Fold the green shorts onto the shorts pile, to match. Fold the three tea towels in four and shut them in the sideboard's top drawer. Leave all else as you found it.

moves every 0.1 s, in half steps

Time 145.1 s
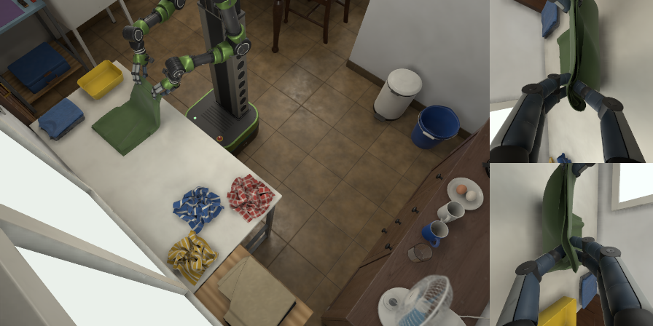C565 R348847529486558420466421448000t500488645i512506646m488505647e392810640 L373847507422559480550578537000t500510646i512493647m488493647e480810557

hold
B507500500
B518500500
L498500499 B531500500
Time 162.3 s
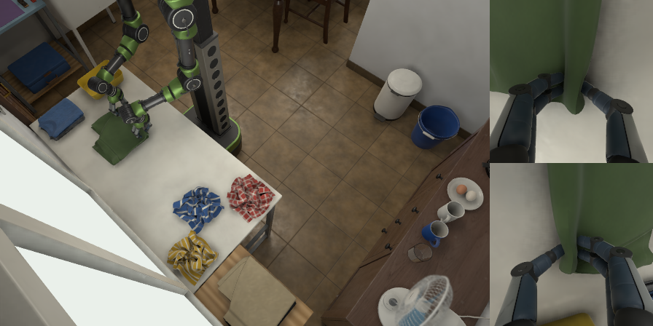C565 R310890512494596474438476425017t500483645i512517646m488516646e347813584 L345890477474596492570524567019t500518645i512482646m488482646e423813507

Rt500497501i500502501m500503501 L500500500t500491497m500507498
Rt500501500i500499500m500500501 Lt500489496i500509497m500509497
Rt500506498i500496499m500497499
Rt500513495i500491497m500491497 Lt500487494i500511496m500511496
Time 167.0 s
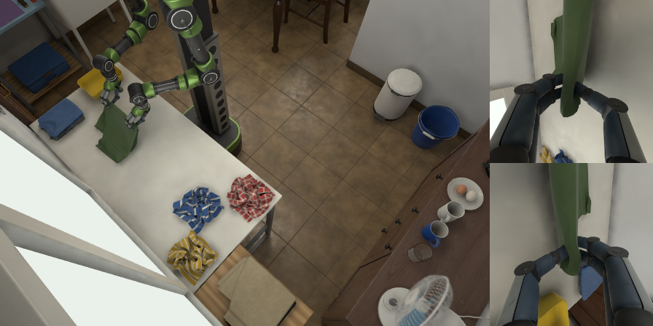C565 R305865507467574442452433443004t500491641i512512645m488512645e358810604 L341865473445575463554566552003t500508641i512488645m488489645e443811515

hold
hold
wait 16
R498492499499500502500 L499492497496500502500
R494482494495500504500 L494482494494500506500
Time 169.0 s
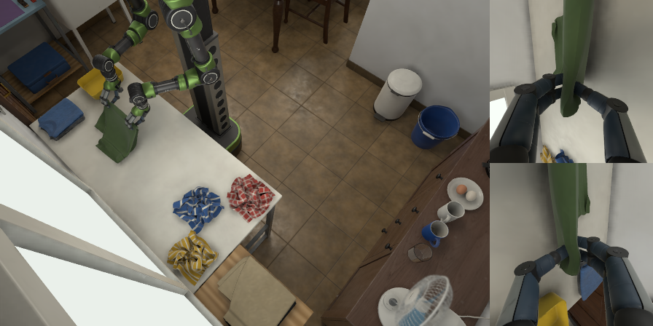C565 R305864506466574441452433443004t500491641i512512645m488512645e359810604 L341864472444574462554567552003t500508641i512488645m488489645e443811515

R489470487492500507500 L488470489492500509500
R485460482488500509500 L484460484489500512500
R481452477486500513500 L481452480488500514500
R479446476485500514500 L478446478484502516500
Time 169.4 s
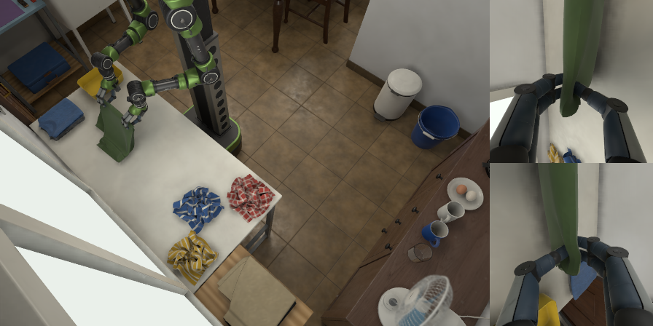C565 R302858503462568437456427448003t500491641i512512645m488512645e359810604 L338858469439568458549573547003t500508641i512488645m488489645e444811515

R477442475482498515500 L477442475484502516500
R477440475482498515500 L477440475483500518500t500484492
R477438475482500515500 L477438475483500518500
R479438476482500515500 L476438477486500517500
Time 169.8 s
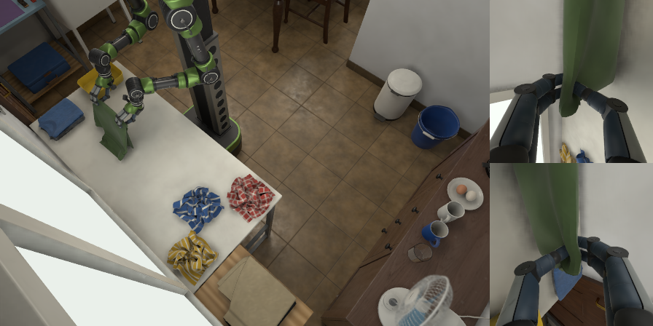C565 R298848498458558430463419455003t500491641i512512645m488512646e359810603 L334848465433557453542582540003t500508641i512488645m488488645e444811515

R477438475482500515500 L476438477486500517500i500517492
R477440475483500513500 L477438475487500515500
R476438473485500514500 L475438474485500514500
R476438473486500513500 L475436472485500514500
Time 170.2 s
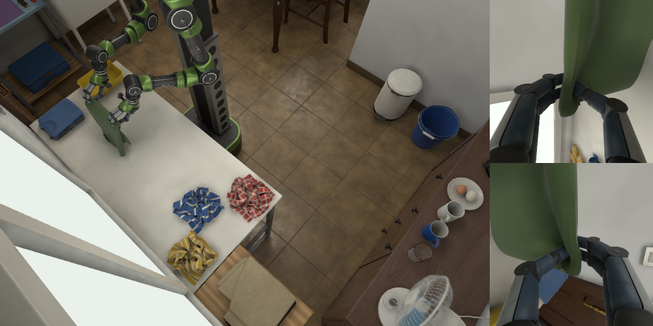C565 R294837494453548425469412463003t500492641i512512645m488512646e358810602 L329837460429547448535588533003t500508641i512488645m488488645e442812515

R475436474485500514500 L475436474485500514500
R478436478483500513500 L479438476487500515500
R484436484483500513500 L484436484487500515500
R490434490486500513500 L490434490487500515500
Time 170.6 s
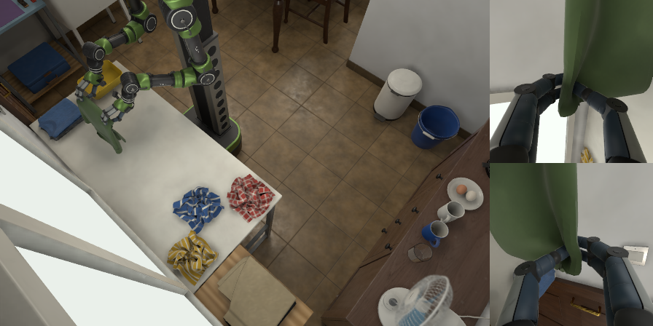C565 R290827490450537422476407471003t500492641i512512645m488512646e357811600 L326827456425537445527593526002t500508641i512488645m488488645e440812514

R496432495487500511500 L498432496488500514500
R500432500487500511500 L500432500489500512500
R502432501487500511500 L502430501489500512500
R501430503490500510500 L502430501489500512500
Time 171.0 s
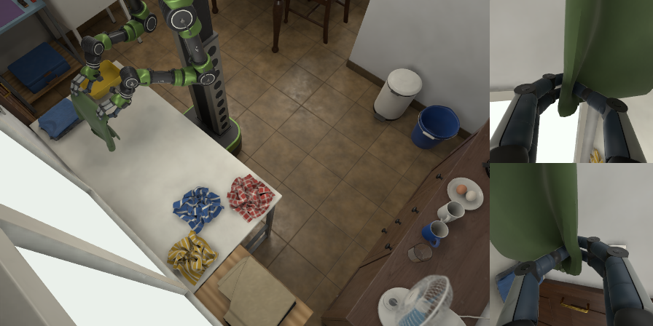C565 R289815489448529419482404478003t500492641i512512645m488513646e357811600 L325815456423528443521596519002t500508641i512488645m488488645e440812514

R501432503490500510500 L502432501490500510500
R502438501491500508500 L502438501491500508500
R503450502492500507500 L503448502493500508500
R503460502493500505500 L503460502494500506500
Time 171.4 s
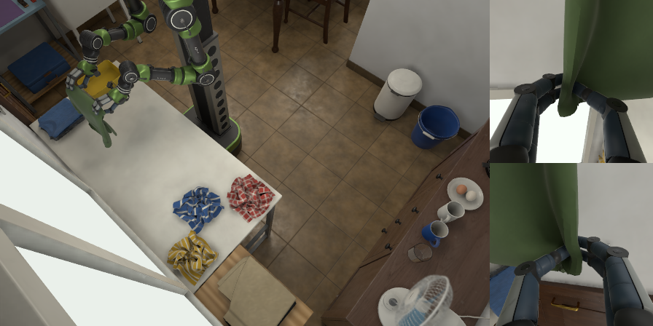C565 R289806489447522418486403483003t500492641i512512645m488513646e356811600 L325805456422522442516598515002t500507641i512488645m488488645e439812514

R503474502
L502488501
L502494501499500502500
hold
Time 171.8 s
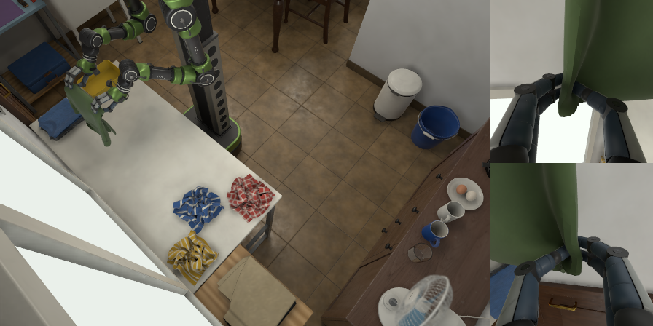C565 R289803489447521418486402484003t500492641i512512645m488513646e356811599 L325803456421520442515598514002t500507641i512488645m488488645e439812513

hold
hold
hold
hold
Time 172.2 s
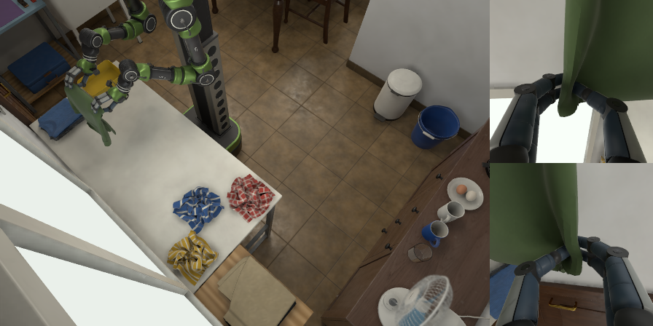C565 R289803489447521418486402484003t500492641i512512645m488513646e356811599 L325803456421520442515598514002t500507641i512488645m488488645e439812513

R502498504 L504498505
hold
hold
hold
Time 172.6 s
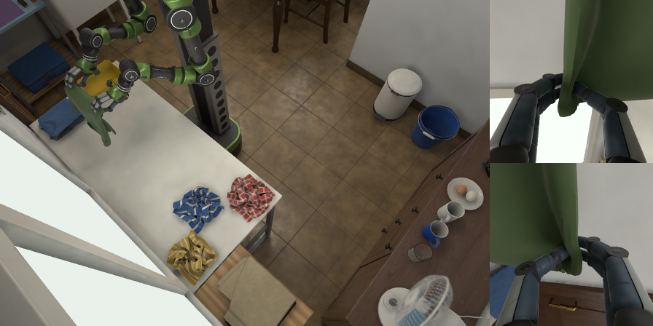C565 R289803489447521418486402484003t500492641i512512645m488513646e356811599 L325803456421520442515598514002t500507641i512488645m488488645e439812513

hold
hold
hold
hold
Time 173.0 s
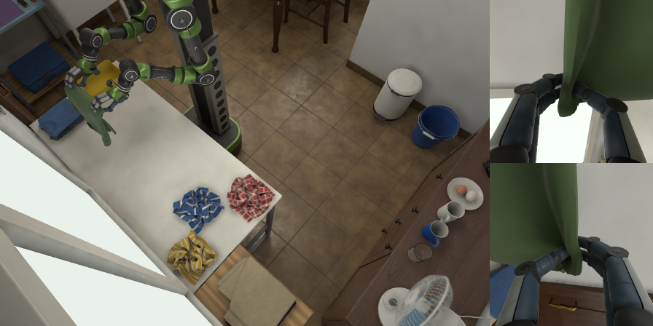C565 R289803489447521418486402484003t500492641i512512645m488513646e356811599 L325803456421520442515598514002t500507641i512488645m488488645e439812514

hold
hold
hold
hold
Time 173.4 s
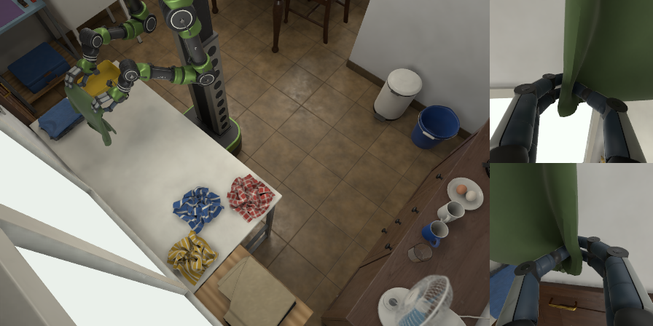C565 R289803489447521418486402484003t500492641i512512645m488513646e356811599 L325803456421520442515598514002t500507641i512488645m488488645e439812514

hold
hold
hold
hold
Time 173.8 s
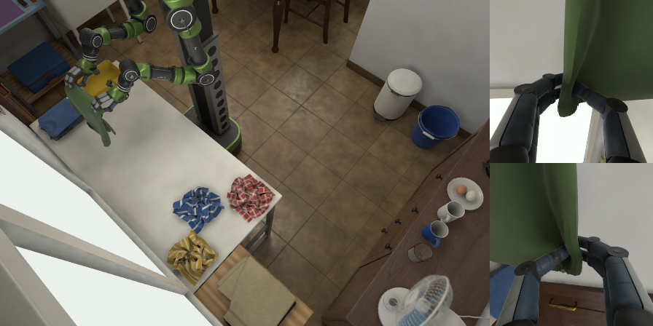C565 R289803489447521418486402484003t500492641i512512645m488513646e356811599 L325803456421520442515598514002t500507641i512488645m488488645e439812513

hold
hold
hold
hold
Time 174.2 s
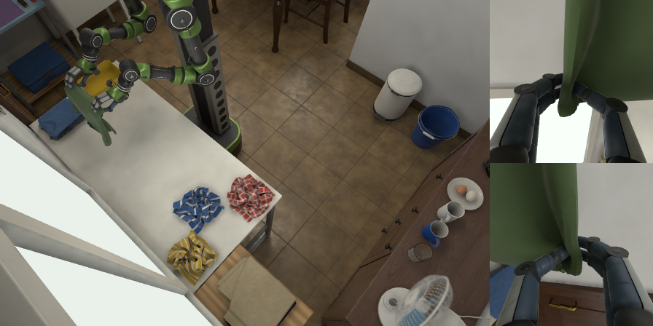C565 R289803489447521418486402484003t500492641i512512645m488513646e356811599 L325803456421520442515598514002t500507641i512488645m488488645e439812513

hold
hold
hold
hold
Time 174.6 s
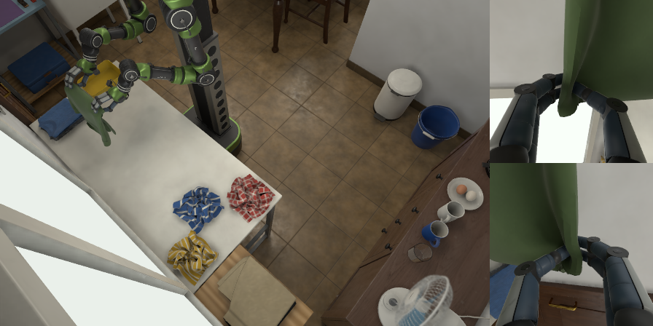C565 R289803489447521418486402484003t500492641i512512645m488513646e356811599 L325803456421520442515598514002t500507641i512488645m488488645e439812513

hold
hold
B498503500
B493511500
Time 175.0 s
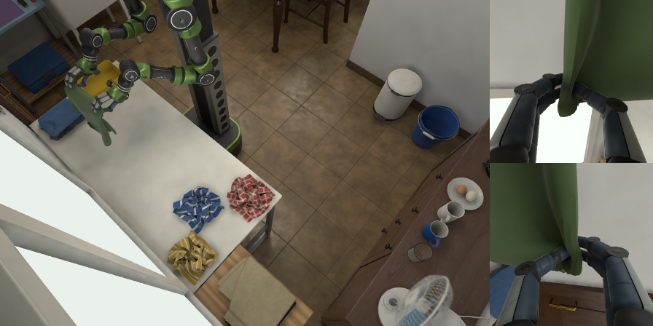C565 R290803489447521418486402484003t500492641i512512645m488513646e357811599 L326803456421520441515598514002t500507641i512488645m488488645e440812513

B486522500
B480533500
B474541500
B470548500
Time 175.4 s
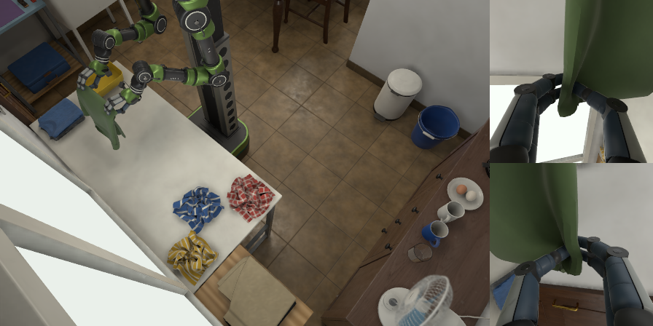C565 R307803486447521418486402484003t500492641i512512645m488513646e371811597 L343803453421520441515598514002t500507641i512488645m488488645e455812511

B467552500
B466554500
R496500502 B466554500
B468552500
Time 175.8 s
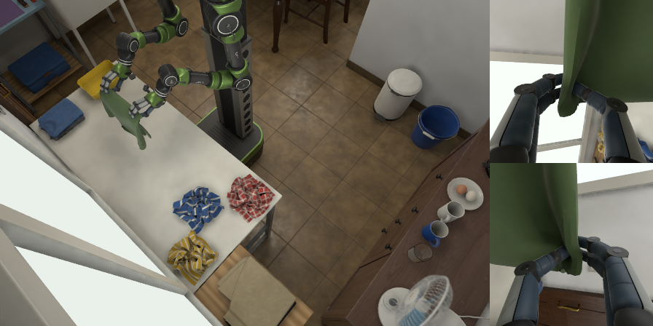C565 R335803481447521418487402484003t500492641i512512645m488513646e398811592 L371803447421520442515598514002t500507641i512488645m488488645e482812505

B470548500
B474542500
B478535500
B484526501
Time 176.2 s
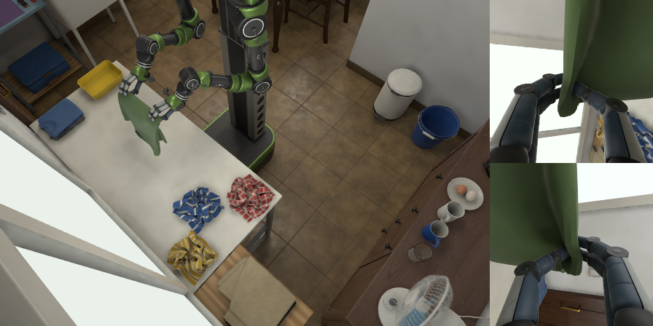C565 R356803477447521418487402484003t500492641i512512645m488513646e420811587 L392803443421520442514598514002t500507641i512488645m488488645e503812501

B490515501
B497506500
B500503499
B501507500
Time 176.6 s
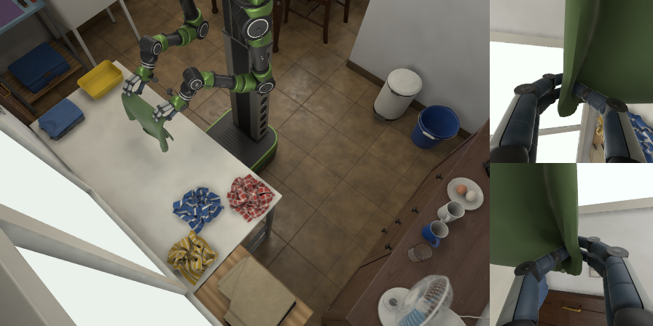C565 R358803476447521418486402484003t500492641i512512645m488513646e425811586 L394803443421520442515598514002t500507641i512488645m488488645e508812500

B500514500
B500520500
B499526500
B500531500
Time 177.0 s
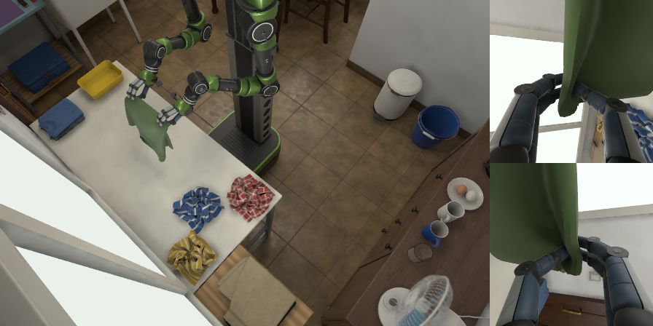C565 R365803469447521418486402484003t500492641i512512645m488513646e430811581 L401803436422520441515598514002t500507641i512488645m488488645e514812495

B500535500
B500539499
B500543499
B500548500
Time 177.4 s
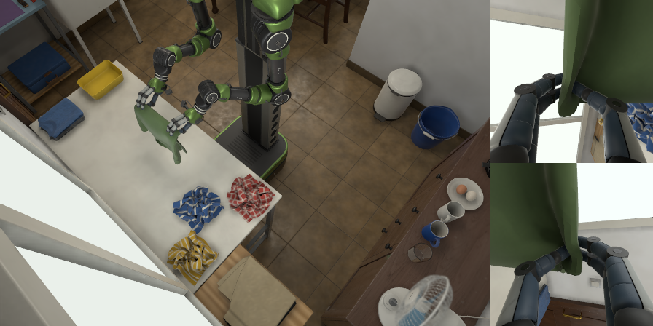C565 R377803458447521418486402484003t500492641i512512645m488513646e443811569 L413803424421520442515598514002t500507641i512488645m488488645e526812483

B500552500
B500555500
B500558499
B500562499
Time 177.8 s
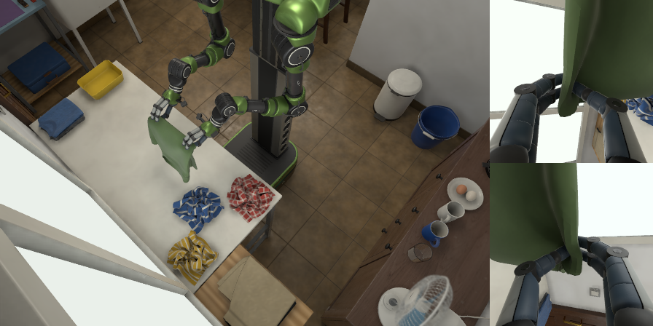C565 R395803441447521418486402484003t500492641i512512645m488513646e460811553 L431803408421520442515598514002t500507641i512488645m488488645e543812467

B500564499
B500566500
B500568500
B500569500
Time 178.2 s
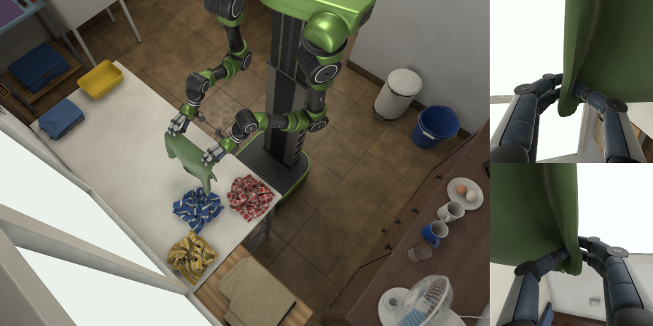C565 R416803421447521418486402484003t500492641i512512645m488513646e481811534 L452803388421520442515598514002t500507641i512488645m488488645e564812448

B500570500
B500571499
B500571499
B500571499
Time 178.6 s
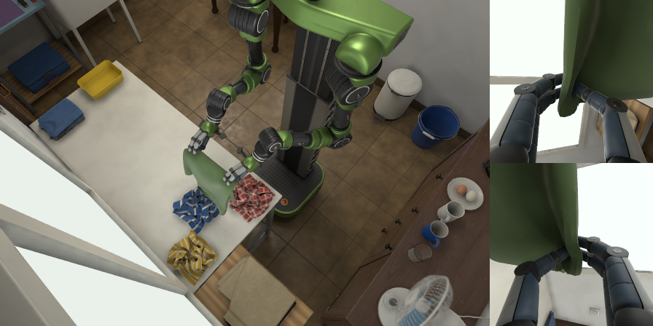C565 R439803400447521418486402484003t500492641i512512645m488513646e504811513 L475803367421520442515598514002t500507641i512488645m488488645e586812427

B500570500
B500569500
B500567500
B500565499
